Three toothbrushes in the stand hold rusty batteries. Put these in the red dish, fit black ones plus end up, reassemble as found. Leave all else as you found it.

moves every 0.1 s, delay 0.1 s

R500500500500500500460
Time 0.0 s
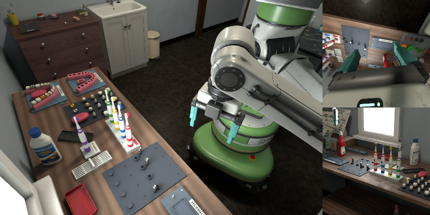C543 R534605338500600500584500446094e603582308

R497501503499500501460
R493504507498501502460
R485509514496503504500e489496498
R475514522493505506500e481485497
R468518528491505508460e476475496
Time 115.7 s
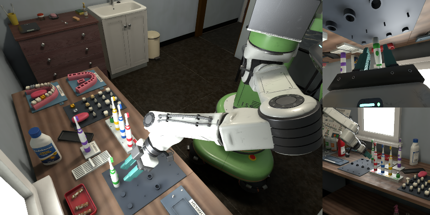C543 R470663338434571474536500407037e561571314

R491502497
R484504494
R480506492e485503504
R481505493500501500500
R486503495
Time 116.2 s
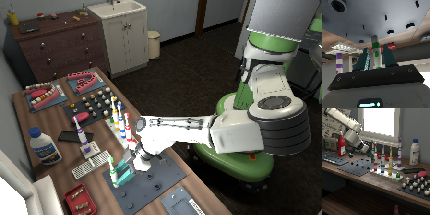C543 R463666335434571474536500407037e557572315

R491502497
R494501498
R497500499
hold
hold
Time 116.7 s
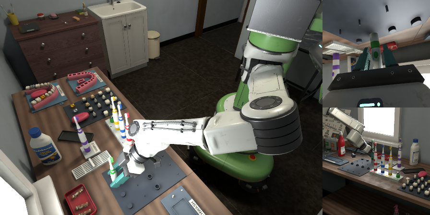C543 R459666334434571475536500407037e554573316

R500499500500500500463
hold
hold
hold
hold
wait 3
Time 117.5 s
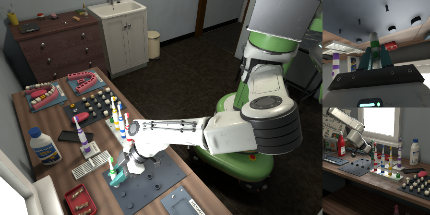C543 R459666334434571475536500407025e554573316

R500497500
R500491500
R502484503
R505479507500499500500e509492499
R512480515500498500500e513497496
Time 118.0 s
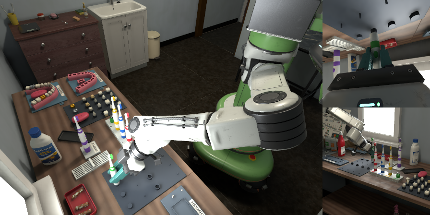C543 R459662335434571474536500407024e555570317

R520485526500497500500e508498498
R525489536500497500500e500498501
R528491540500497500500e495497503
R530491542500496500500e490497504
R529491543500496500500e483499507
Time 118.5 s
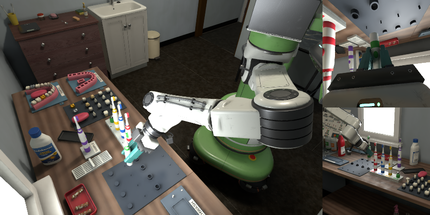C543 R472655351435571471541500409024e557569316

R524492545500496500500e472502511
R516494547500495500500e459506517
R505496550500495500500e448510524
R493498551500496499500e442514532
R483500549500496499500e444515535
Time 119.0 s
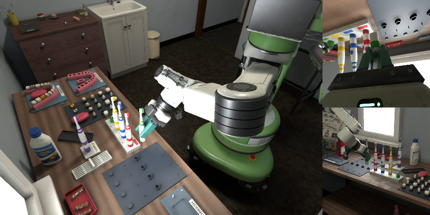C543 R480651376438571466548500412024e540571324

R476501546500496500500e449516538
R472502543500496500500e454508545
R470501542500496500500e460504545
R467500541500497501500e466507543
R465501539500497501500e471511540
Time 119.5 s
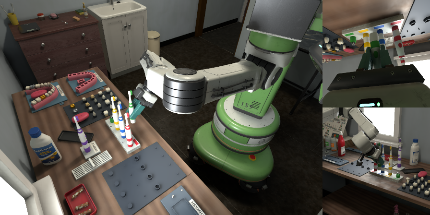C543 R467652400441571461555500416024e514576346

R466501533500497500500e477511535
R469500525500497500500e483508529
R471500511e491505516
R471501496e498504503
R475500487e502503495
